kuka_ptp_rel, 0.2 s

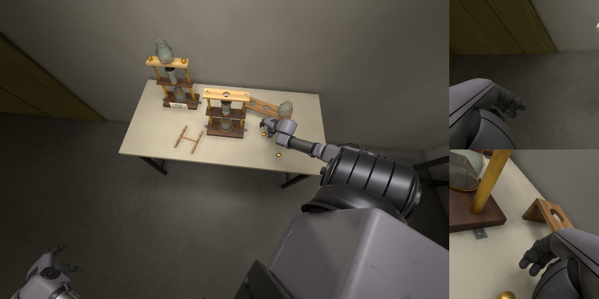R joints -27 40 77 12 -22 48, 287 -605 51, 0 0 -100, 86 -51 0, 71, tips 15 4 124, 24 90 126, 5 90 126, -15 90 122, -37 89 109. L joints 21 20 77 22 -62 -5, 592 425 195, 0 0 -100, -100 0 0, 96, tips 15 12 123, 26 -105 124, 5 -106 125, -16 -106 122, -40 -102 103. Torso joints 563. Base. Camera 195 -47 932, 23 -32 -92, -81 -59 0

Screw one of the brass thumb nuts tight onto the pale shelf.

R: PTP_REL {A1 3.47, A2 -2.81, A3 -4.91, A4 1.44, A5 1.86, A6 -5.05}
R: GRIP(63.7)
R: SET_thumb({thumb_x -0.1, thumb_y 5.1, thumb_z 0.0})
R: SET_index({index_x -0.3, index_y -4.1, index_z 0.0})
R: SET_middle({middle_x 0.0, middle_y -5.2, middle_z 0.0})
R: SET_ring({ring_x 0.4, ring_y -5.1, ring_z 0.0})
R: SET_little({little_x 2.5, little_y -7.9, little_z 1.0})
